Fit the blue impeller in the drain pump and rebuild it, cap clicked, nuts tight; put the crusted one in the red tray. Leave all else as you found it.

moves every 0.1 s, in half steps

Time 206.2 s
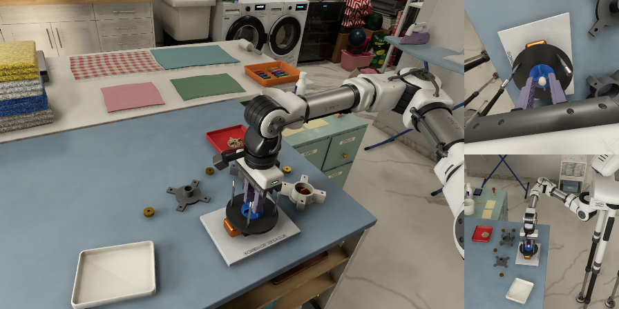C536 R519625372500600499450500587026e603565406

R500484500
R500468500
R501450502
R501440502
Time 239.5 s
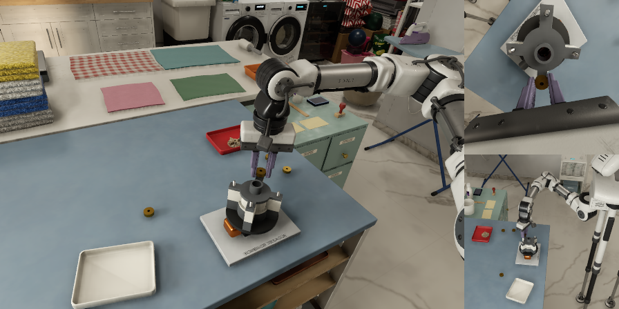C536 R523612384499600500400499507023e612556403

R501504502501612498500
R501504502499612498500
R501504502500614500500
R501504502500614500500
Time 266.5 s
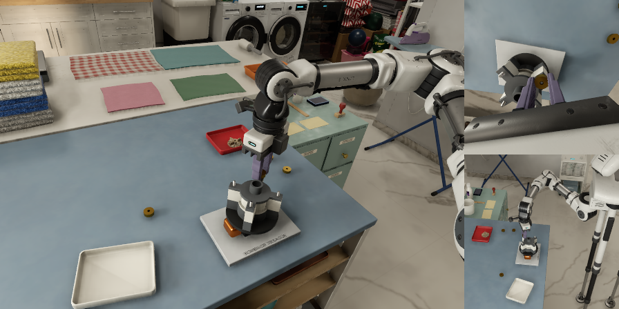C536 R523613385500600500569500573023e612553402

R500498500499616498500
R500498500501616498500
R500498500502616499500e500472492
R500498500502614499500e498500501
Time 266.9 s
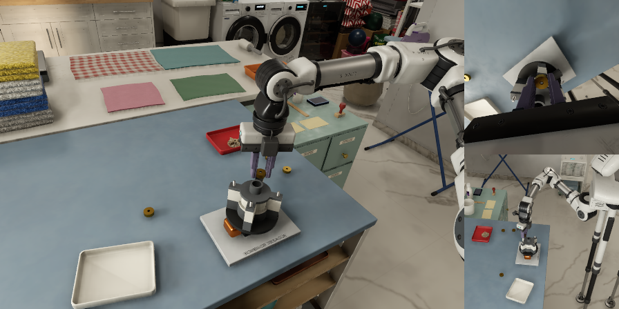C536 R523613385500600500600500500023e612547401

R500498500499600498500
R500498500500584500500
R500498500500576500500
R500498500499574498500
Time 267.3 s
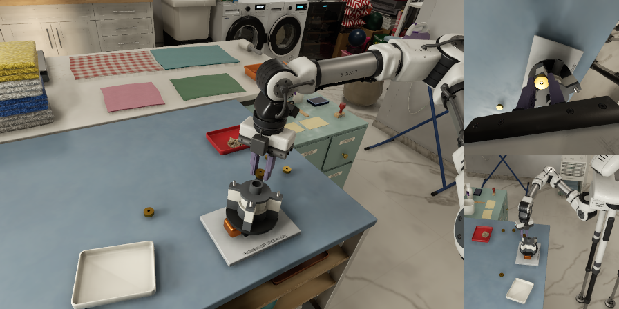C536 R523613385500600500583500444023e612545400

R500498500499574498500e498480492
R500498500500570500500
R500498500500548500500
hold
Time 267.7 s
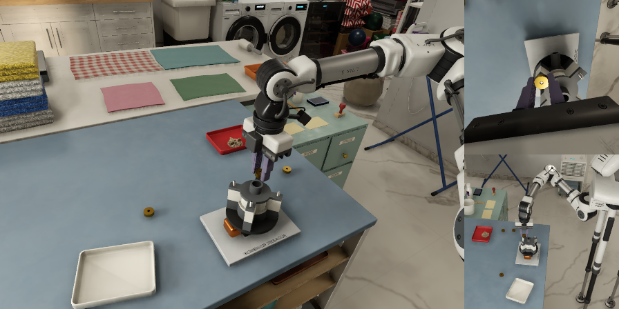C536 R523613385500600500557500418023e612542398

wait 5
R501496502
hold
hold
R500496500500504500510
hold
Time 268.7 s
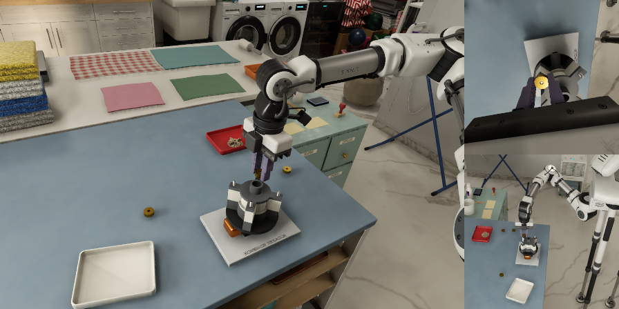C536 R523613385500600499556500417023e612541398

hold
hold
hold
hold
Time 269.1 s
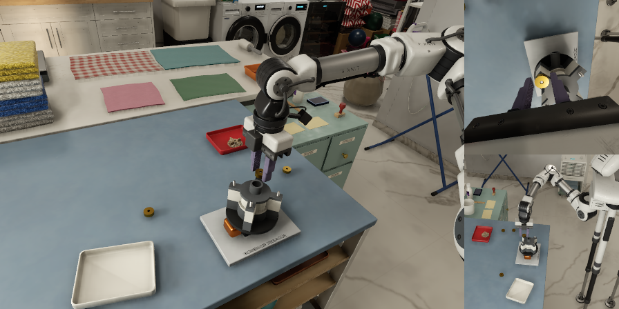C536 R523612385500600500555500416033e612541398

R500502500500476500500
R500500500500432500500
R500500500500398500500
R500500500500386500500
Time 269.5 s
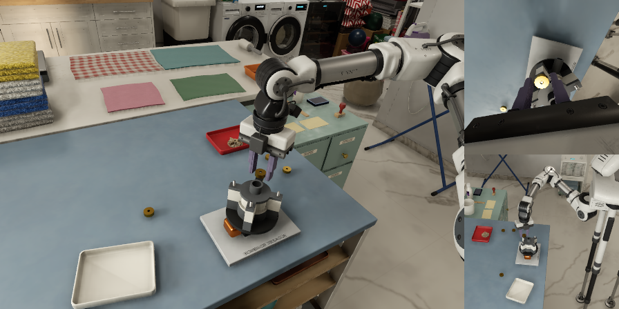C536 R523612385500600500588500453033e612545400

R500502500500384500500e500542515
R500502500500384500500
R500500500500384500500
R500500500500384500500
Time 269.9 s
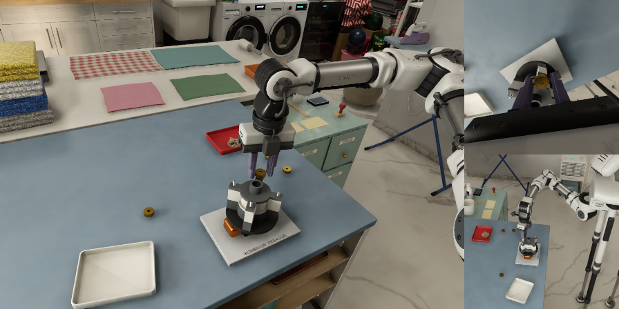C536 R523612385500600500597500522033e612552402

R500500500500410500500
R500500500500452500500
hold
hold
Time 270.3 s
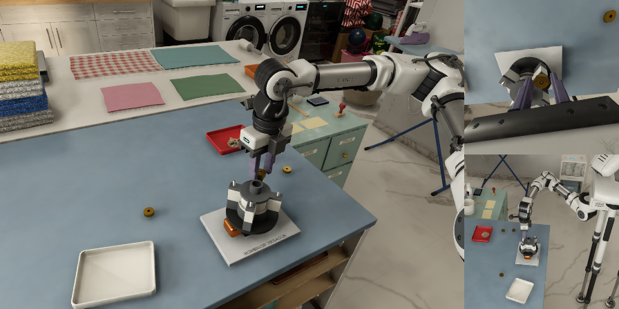C536 R523612385501600500580499560033e611555403

R500500500500502500467
hold
hold
hold
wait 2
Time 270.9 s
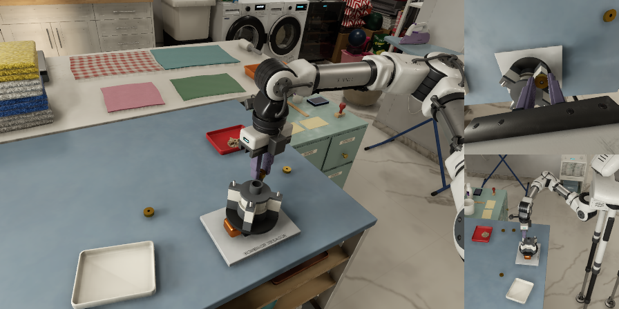C536 R523612385500600500580500559023e611555403

R500500500500514500500
R500500500500540500500
R500500500500548500500e502494499
R500500500500532500500
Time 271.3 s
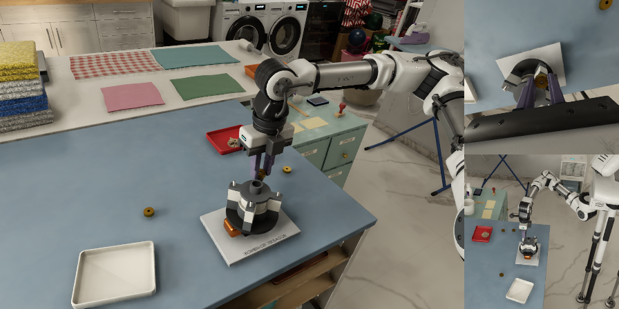C536 R523612385500600500588500547023e611554403

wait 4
R500502500
hold
hold
R500502500500504500512
hold
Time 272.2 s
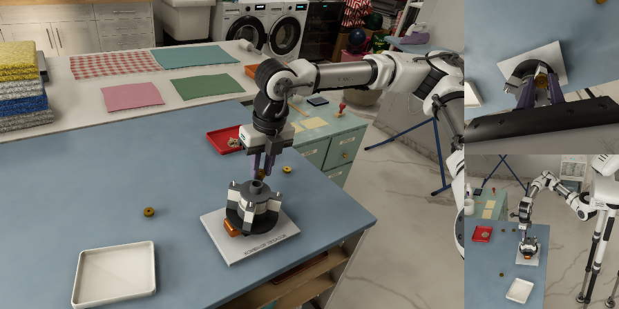C536 R523612385500600500592500540023e611554403

hold
hold
hold
hold
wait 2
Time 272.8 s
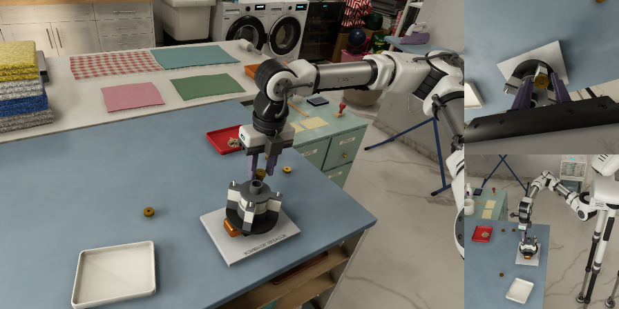C536 R523613385500600500592500538035e611554403

R500482500
R494466500500494500504
R466460499500470500500
R434470495500442500500
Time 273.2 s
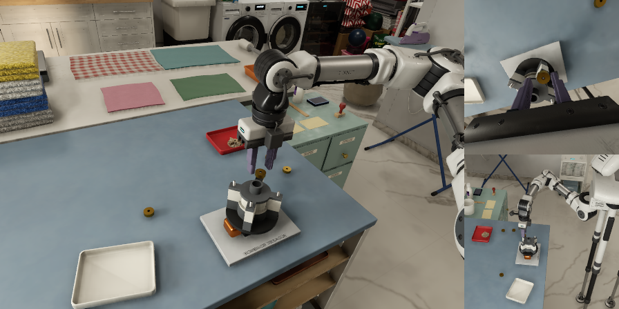C536 R520607385500600500589500545035e609552403

R406484491500426500500
R393496490500424500500
R389502489500424500500
R388504492500424500500
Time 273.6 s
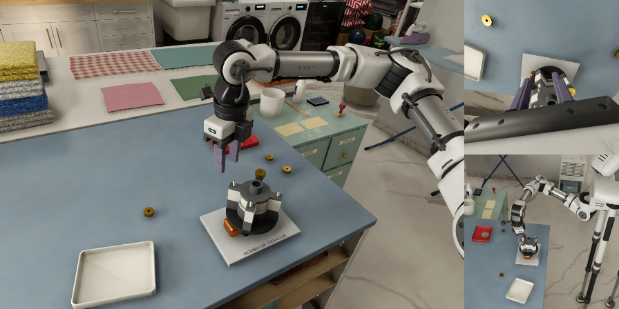C536 R503605383501600500560500580039e588555403

R388510492501422502500
R390516491501422502500
R392524491501424502500
R395534490501424502500
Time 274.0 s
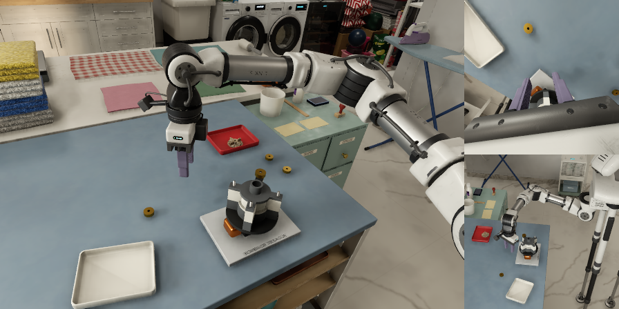C536 R477607380501600500503500600039e566559398

R402552492501424502500
R413566495501422502500
R432584496500422500500
R451590497501424502500
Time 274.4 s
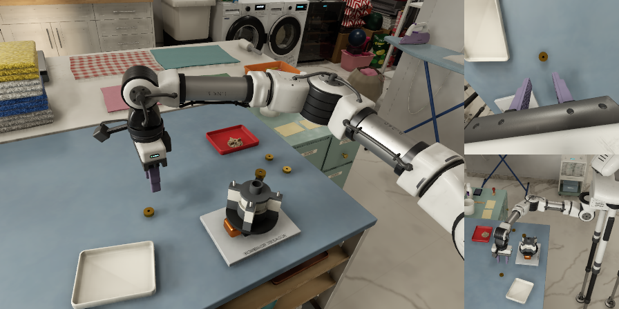C536 R460620379501600499450501587039e549567391

R475582499501424502500
R490564501501428502500
R498536499501452502500
hold
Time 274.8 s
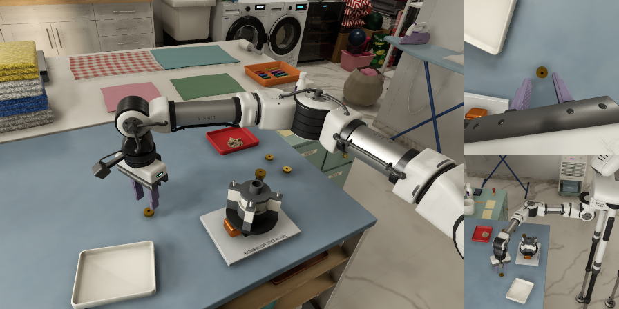C536 R456633378500600500417500555039e546574390

hold
hold
R501514502
R501528502500500500500
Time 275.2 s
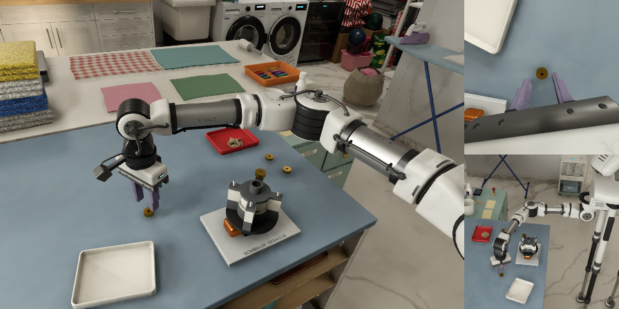C536 R456635379500600500416500554039e546574390

R501540502
R500540500
R502536499
R502526499500498500500
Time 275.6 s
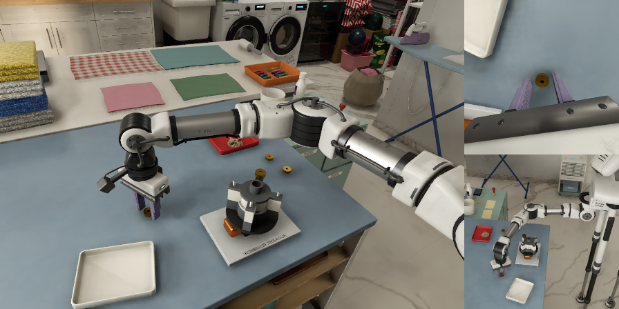C536 R456643379500600500416500554039e546578390

R500514500
hold
hold
R500500500500500500460
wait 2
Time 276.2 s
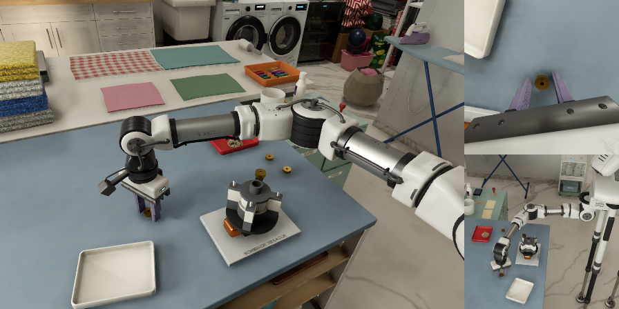C536 R456644379500600500415500553039e546579390

hold
hold
hold
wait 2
R500480500
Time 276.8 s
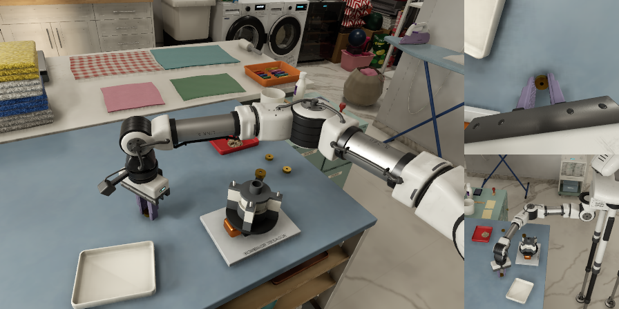C536 R456644379500600500415500553023e546579390

R502458499500496500500
R504430499500472500500
R510412497500444500500e512464507
R519398495499424498500
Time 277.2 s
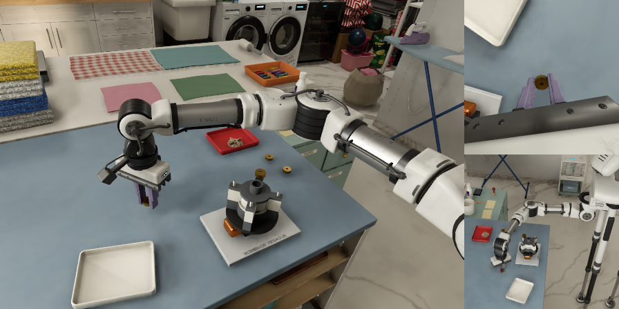C536 R457631378499600500407499536023e547573391

R533396491498418499500
R550402486498418499500
R565412480498418501500
R580428474500416500500
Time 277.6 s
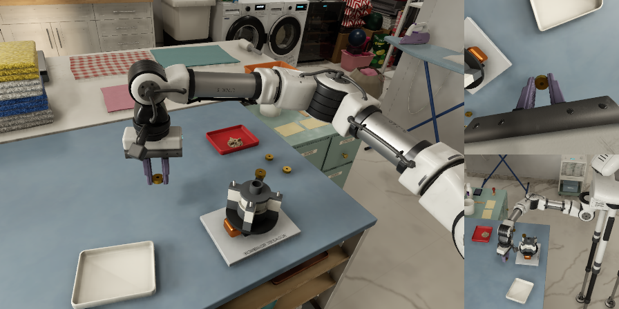C536 R467611375499600500402499479023e555564395

R589442471499416498500
R599460468499416498500
R604470469498416499500e582476525
R607484468498416499500e585480522
